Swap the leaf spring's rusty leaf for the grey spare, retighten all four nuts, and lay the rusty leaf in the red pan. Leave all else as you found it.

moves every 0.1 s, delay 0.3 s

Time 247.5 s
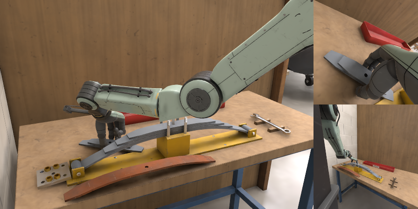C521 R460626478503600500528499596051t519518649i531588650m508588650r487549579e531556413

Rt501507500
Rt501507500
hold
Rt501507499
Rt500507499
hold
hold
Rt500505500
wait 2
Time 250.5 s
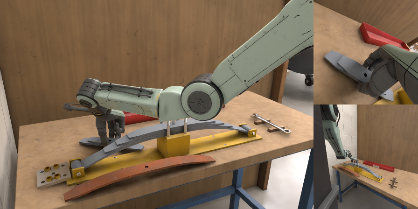C521 R460621478502600501528498596039t519528648i530586650m508586650r487552568e533558412

R500493500
hold
hold
R500489500
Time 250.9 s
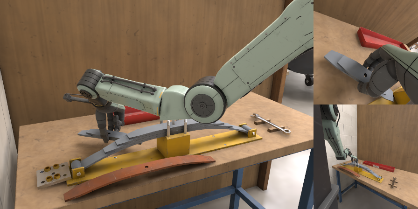C521 R460617478500600501528499596039t519528648i530586650m508586650r487552568e534559412

R500481500
R500471500
R501464499
R501461499
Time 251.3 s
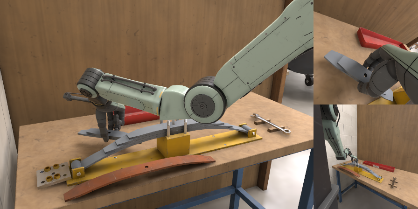C521 R460613478500600501528499596039t519528648i530586650m508586650r487552568e534559412

R501463500
R500469500
R501475500
R502478499
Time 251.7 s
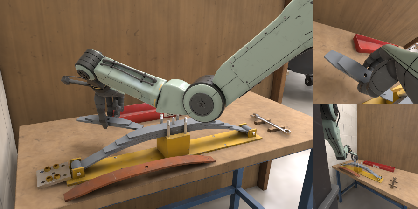C521 R460599478500600501528499596039t519528648i530586650m508586650r487552568e533558413

R502478499500499500500
R504479499500498500500
R507480499500498500500
R514485498500496500500
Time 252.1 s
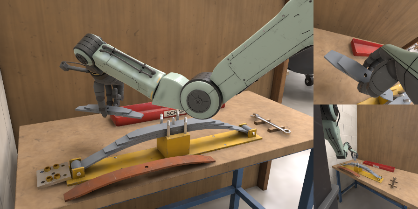C521 R460589478500600501528499596039t519528648i530586650m508586650r487552568e532557413

R520489497500493500500
R524494495500492499500
R525494495500492500500
R525496496500492500500
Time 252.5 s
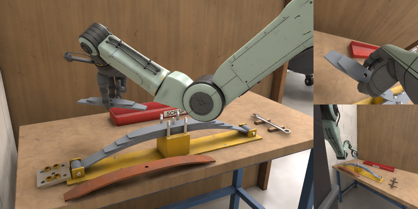C521 R466584477500600501521499598039t519528648i530586650m508586650r487552568e536560413

R526496496500491500500t502530491
R530496495500489499500
R535496494500488499500
R539497494499487500500
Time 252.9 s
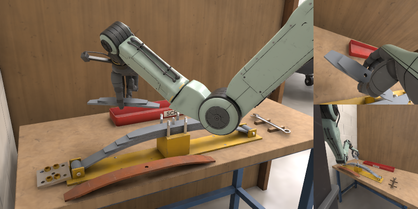C521 R477583475500600501508499600039t519528648i530586650m508586650r487552568e546568410

R539497493499487500500
R539496494500487499500
R538496494500487499500
R537497494500487500500
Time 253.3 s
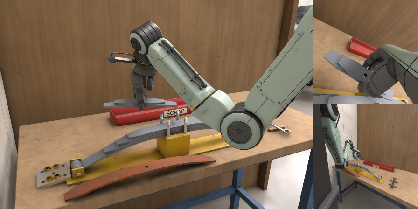C521 R493583473500600501488499599039t518528648i530586650m508586650r487552568e561576407

R535497494500488500500
R530497495499490499500
R522497496499492499500
R514497498500495500500
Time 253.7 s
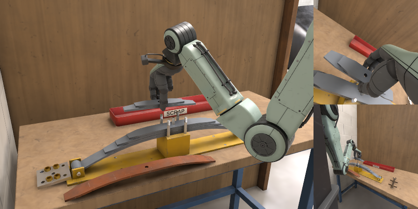C521 R509583471500600501468499595039t518528648i530586650m508586650r487552568e575581402

R508499498500497500500
R504502499
R503506499
R501508499
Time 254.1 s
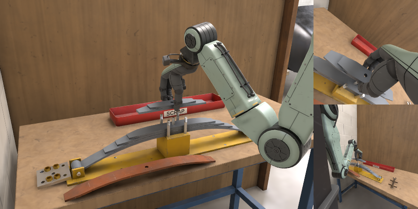C521 R516583469500600501460499592039t518528648i530586650m508586650r487552568e580583400

R501508500
R500508500
R501507499
R501503499
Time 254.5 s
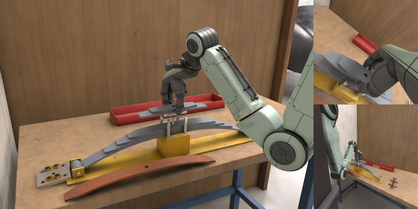C521 R517588469500600501460500591039t518528648i530586650m508586650r487552568e583584398

hold
hold
hold
hold
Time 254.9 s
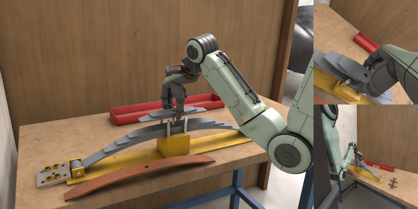C521 R517590469500600501460500592039t518528648i530586650m508586650r487552568e584584396

R500496499
hold
hold
R501496500
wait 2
R500497499
R500498499500501499500
R500500500
R500501500
